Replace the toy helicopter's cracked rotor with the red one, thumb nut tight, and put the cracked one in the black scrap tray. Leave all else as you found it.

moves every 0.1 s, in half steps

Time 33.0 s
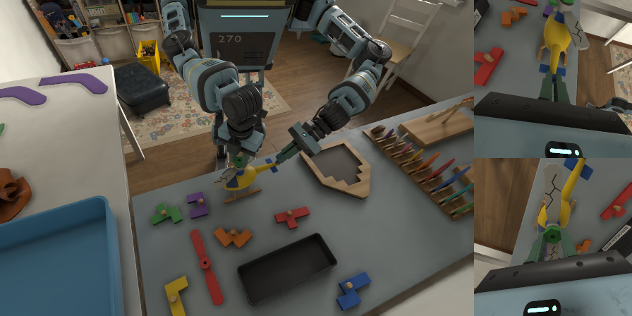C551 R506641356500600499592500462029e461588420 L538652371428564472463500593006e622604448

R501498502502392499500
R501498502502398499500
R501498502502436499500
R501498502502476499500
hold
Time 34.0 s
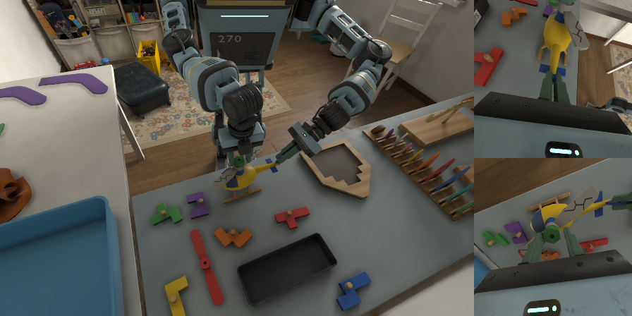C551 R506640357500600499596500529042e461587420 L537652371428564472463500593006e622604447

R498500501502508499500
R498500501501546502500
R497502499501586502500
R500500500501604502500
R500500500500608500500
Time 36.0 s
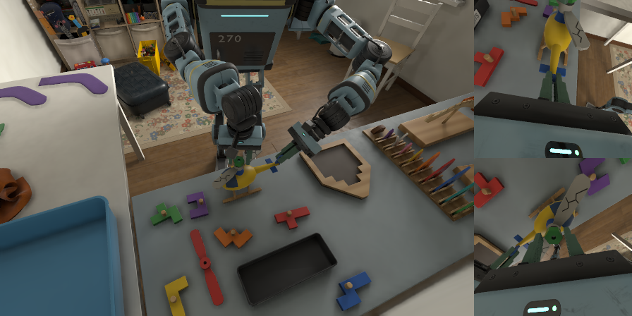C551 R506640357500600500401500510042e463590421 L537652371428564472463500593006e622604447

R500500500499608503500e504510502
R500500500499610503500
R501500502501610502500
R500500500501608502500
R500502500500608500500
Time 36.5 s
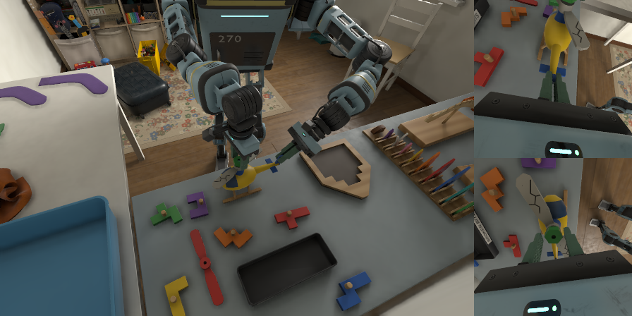C551 R506640356500600500456500590042e464591421 L537652371428564472463500593006e622604447

R500502500498608501500
R498500501501600502500
R501498502501564502500
R500500500
hold
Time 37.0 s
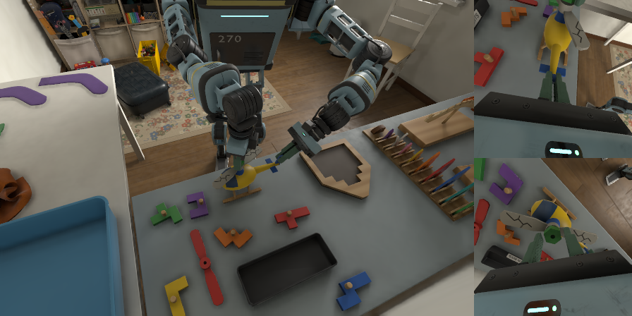C551 R506640357500600500523500597042e464592421 L537652371428564472463500593006e622604447

R500500500500500500477
hold
hold
hold
R500500500500492500500
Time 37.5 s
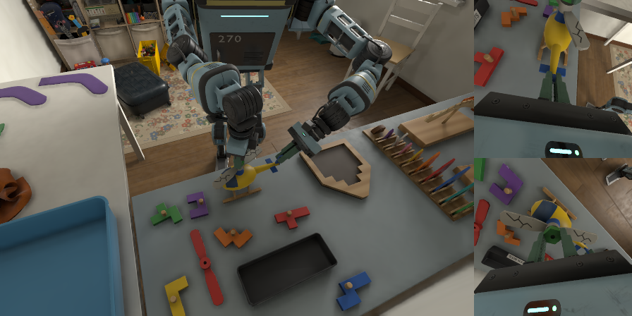C551 R506641357500600500523500597029e464592421 L537652371428564472463500593006e622604447

R500500500499454498500
R499498498499414498500
R499498498501396497500
R499498498501392497500
R499498498501392497500
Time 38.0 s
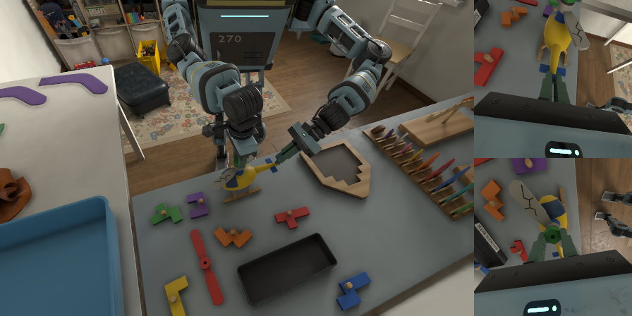C551 R506641357499600500453499588029e464591421 L537652371429564472463500593006e621604447

R499498498501392497500
R502498499501392497500
R502498499501390497500
R502498499501390494500
R502498499501392494500
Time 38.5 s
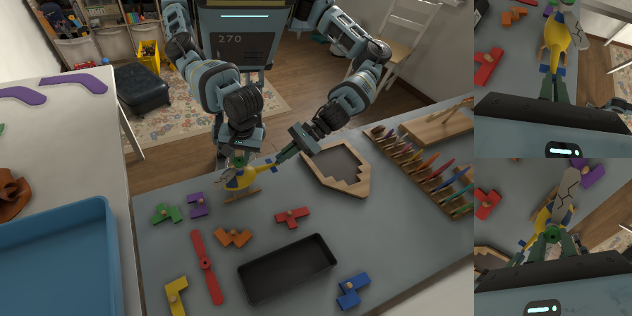C551 R506641357499600500400499507029e463590420 L537652371428564472463500593006e622604447

R502498499501392497500
R502498499501390497500
R502498499501390497500
R502498499501392497500e503502501
R503498501502392496500
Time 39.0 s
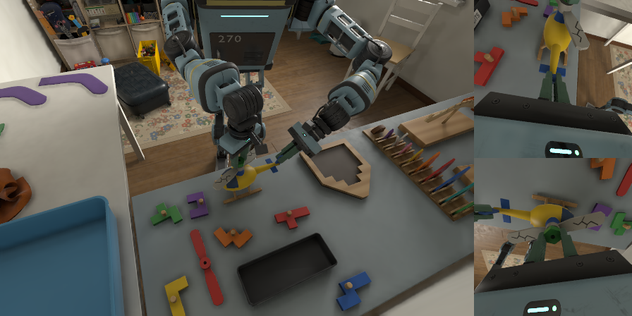C551 R506641356499600499441499419029e463589420 L538652371429564472463500593006e622604448

R503498501502392496500
R501498502502390496500
R502498503502390496500
R502498503502390496500
R504496502503392498500
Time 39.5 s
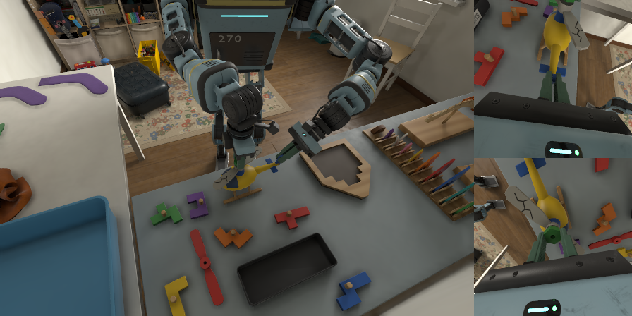C551 R505641356499600499537499407029e461589420 L538652371428564472463500593006e622604448

R504496502503392498500
R502496503503398498500
R501498502503436498500
R501496502502476499500
R501496502
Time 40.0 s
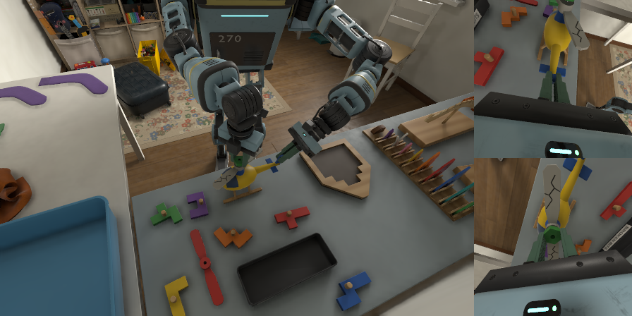C551 R506640356500600500587500451029e462587420 L538652371428564472463500593006e622604448

R501494502
hold
hold
R500498500
hold
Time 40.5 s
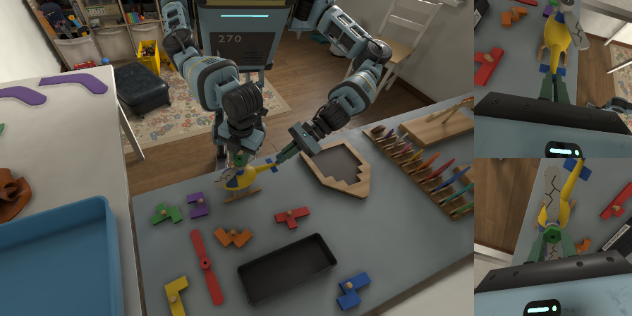C551 R506639357500600500588500452029e462587420 L538652371428564472463500593006e622604448

R500496500 L497500499499502498510
R497476499 L497500499499502498506
R491454497499500498500 L500500500500500500510
R476450489487500499500
R463460483477500498500 L503498501
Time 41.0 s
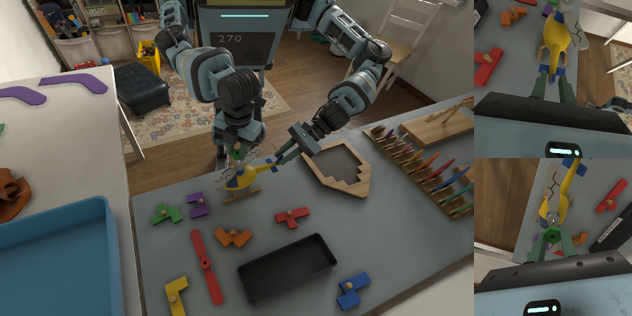C551 R503631355500600493588497452029e457584419 L537652371428564472464500593024e621604447

R449468476469502496500e400518493 L509480503
R442468473463502495500 L519458507
R439466473461500494500 L512448504500492500500
R439466475462500496500 L491450497502480499506
R438468474463500495500 L470462491502470499500
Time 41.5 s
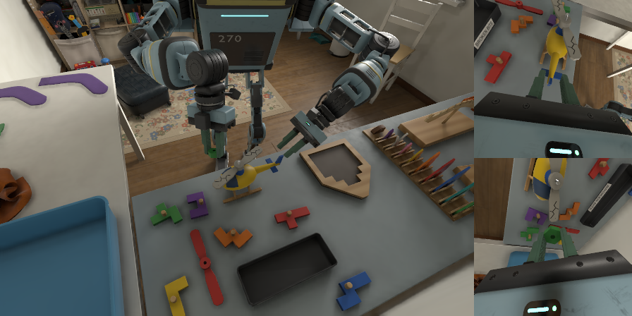C551 R487622349505592461587477456029e430588419 L538642371432565466455500589030e625598449

R437466472463500495500 L458474487502466499504
R437464472461500494500 L452480486503464498500e476474475
R438464474461500494500 L450480485503462498504e464496471
R440466474463500495500 L447480484502460499500
R444468477466502496500 L448480482502460499504
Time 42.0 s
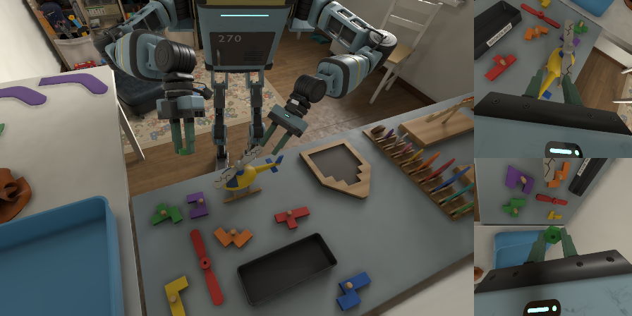C551 R472613342509575435586461466029e409590426 L526637368447567448430499571038e618594442

R458474482475502497500 L449480480502460499500
R471482488482500498500 L450480482502460499503
R484490494490500499500 L451480484502460499500e428496463
R493496497496500500500 L450480485503460498504
L452482486503462498500
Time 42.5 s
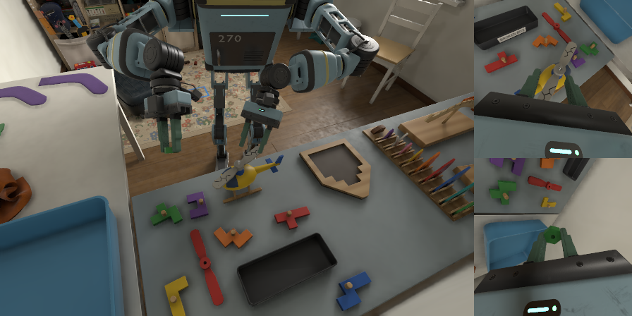C551 R465609339510564424585455473029e402591430 L511631363472569434408500538049e599594432

L456484488502466499500
L466486491502472499500
L475490495502480499500
L489494498500490500500
L497498499
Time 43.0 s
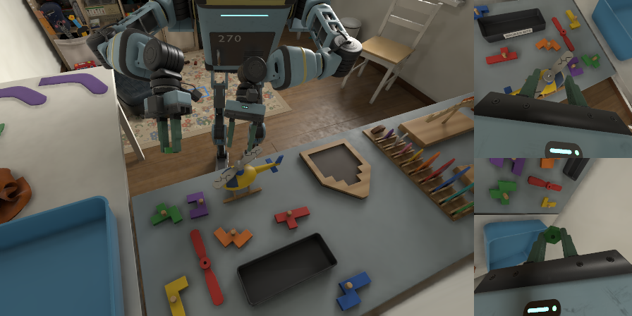C551 R465609339510564424585455473029e403591430 L505628361486570430402500520049e584592428

hold
hold
L500520488
L500538478500500500497
L499546477
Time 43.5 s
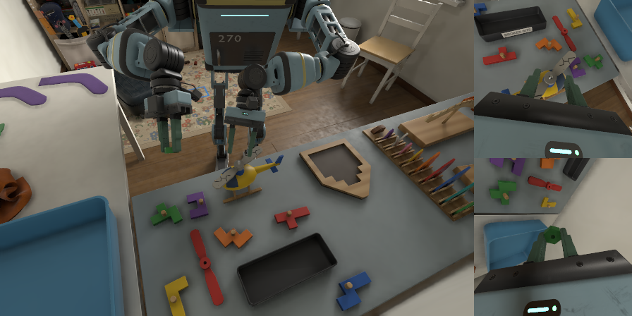C551 R465609339510564424585455473029e403591430 L505634358486570430402500520046e583594428

L498542482500500500497
L499536487
L499530491
L498516494
L499506498
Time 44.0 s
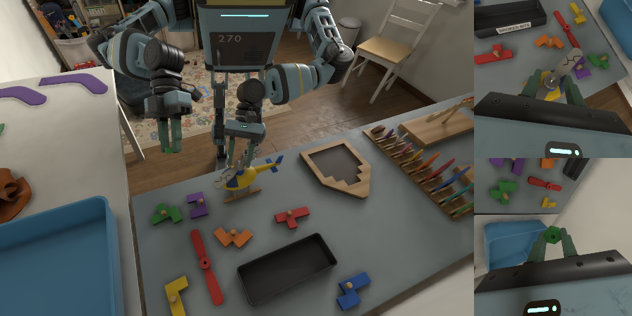C551 R465609339510564424585455473029e403591430 L504641355486570430402500520045e581599428

hold
L500500500500500500472
L500500500
hold
hold
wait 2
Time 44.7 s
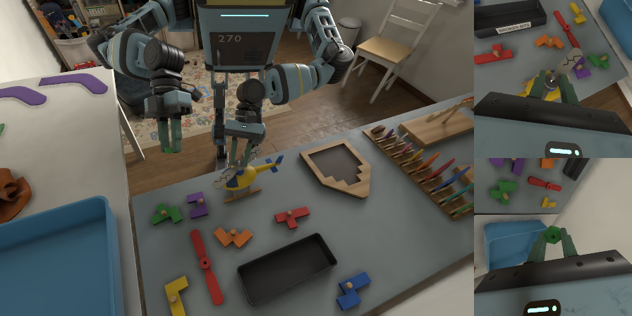C551 R465609339510564424585455473029e403591430 L504641355486570430402500520029e581599428

L500494500e501488497
L500486500
L500476500
L500470500
L500466500
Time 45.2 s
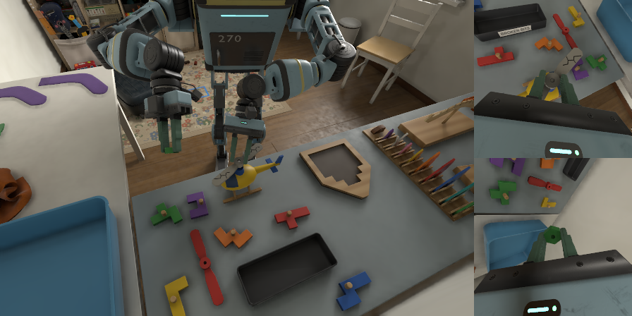C551 R465609339510564424585455473029e403591430 L504637355486570430402500520029e581596428

L500462500
L502450499
L506446498
L530458490500506500500
L553476482500514500500
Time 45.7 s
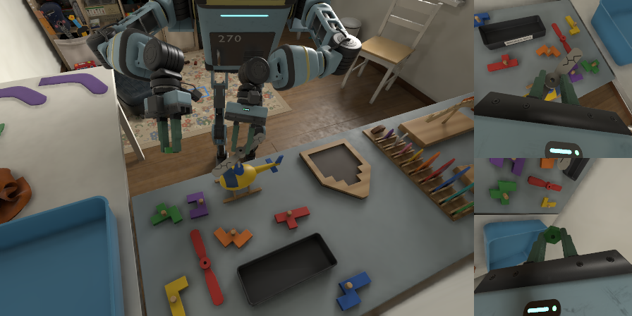C551 R465609340510564424585455473029e403591430 L506625355485570431402500522029e584590427

L567488475500524500500
L569494474500532500500
L575500473500536500500
L582502473500536500500
L582500473500534500500
